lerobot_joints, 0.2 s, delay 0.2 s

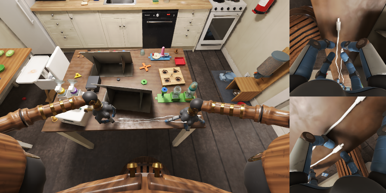R joints 68 69 -133 111 51 -62 -117, 464 -309 4, 0 0 -100, -100 2 0, 30, tips 0 -25 163, 144 0 160, 0 25 163, -144 0 160. L joints 74 66 -124 118 -122 67 99, 470 257 72, 0 -17 -99, 72 69 -12, 32, tips 0 26 178, 25 0 179, 0 -25 179, -25 0 179. Torso joints 589. Base. Head 0 57. Camera 105 0 939, 54 0 -84, 0 -100 0
{"right_j1.pos": 67.7, "right_j2.pos": 69.2, "right_j3.pos": -132.5, "right_j4.pos": 111.2, "right_j5.pos": 50.7, "right_j6.pos": -62.3, "right_j7.pos": -117.3, "right_grip.pos": 15, "right_thumb_x.pos": 0.0, "right_thumb_y.pos": -24.7, "right_thumb_z.pos": 162.7, "right_index_x.pos": 143.6, "right_index_y.pos": -0.3, "right_index_z.pos": 159.8, "right_middle_x.pos": 0.0, "right_middle_y.pos": 24.6, "right_middle_z.pos": 162.7, "right_ring_x.pos": -143.6, "right_ring_y.pos": -0.3, "right_ring_z.pos": 159.8, "left_j1.pos": 73.7, "left_j2.pos": 66.1, "left_j3.pos": -123.9, "left_j4.pos": 117.9, "left_j5.pos": -122.4, "left_j6.pos": 66.7, "left_j7.pos": 99.0, "left_grip.pos": 16, "left_thumb_x.pos": 0.0, "left_thumb_y.pos": 26.0, "left_thumb_z.pos": 178.5, "left_index_x.pos": 25.2, "left_index_y.pos": 0.0, "left_index_z.pos": 178.5, "left_middle_x.pos": 0.0, "left_middle_y.pos": -25.2, "left_middle_z.pos": 178.5, "left_ring_x.pos": -25.2, "left_ring_y.pos": 0.0, "left_ring_z.pos": 178.5, "t1.pos": 588.6, "forward.pos": 0.0, "left.pos": 0.0, "turn_left.pos": 0.0, "pan.pos": 0.0, "tilt.pos": 57.2}

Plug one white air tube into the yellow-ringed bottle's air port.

{"right_j1.pos": 67.7, "right_j2.pos": 69.2, "right_j3.pos": -132.5, "right_j4.pos": 111.3, "right_j5.pos": 50.6, "right_j6.pos": -62.3, "right_j7.pos": -117.3, "right_grip.pos": 9, "right_thumb_x.pos": 0.0, "right_thumb_y.pos": -17.9, "right_thumb_z.pos": 162.7, "right_index_x.pos": 145.6, "right_index_y.pos": -0.3, "right_index_z.pos": 157.8, "right_middle_x.pos": 0.0, "right_middle_y.pos": 18.2, "right_middle_z.pos": 162.9, "right_ring_x.pos": -145.6, "right_ring_y.pos": -0.3, "right_ring_z.pos": 157.8, "left_j1.pos": 73.7, "left_j2.pos": 66.1, "left_j3.pos": -123.9, "left_j4.pos": 118.0, "left_j5.pos": -122.4, "left_j6.pos": 66.8, "left_j7.pos": 99.1, "left_grip.pos": 16, "left_thumb_x.pos": 0.0, "left_thumb_y.pos": 25.3, "left_thumb_z.pos": 178.0, "left_index_x.pos": 25.5, "left_index_y.pos": 0.0, "left_index_z.pos": 178.5, "left_middle_x.pos": 0.0, "left_middle_y.pos": -25.5, "left_middle_z.pos": 178.4, "left_ring_x.pos": -25.5, "left_ring_y.pos": 0.0, "left_ring_z.pos": 178.5, "t1.pos": 588.5, "forward.pos": 0.0, "left.pos": -0.2, "turn_left.pos": 0.0, "pan.pos": -0.1, "tilt.pos": 57.3}
